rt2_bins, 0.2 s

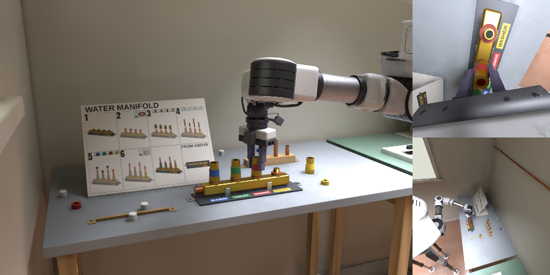R 645 32 904, 0 -1 -100, -100 10 0, 30. Base. Camera -32 1021 1292, 65 -72 -24, -75 -66 -2

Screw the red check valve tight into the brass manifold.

0 128 128 128 128 128 49 255 128 128 128
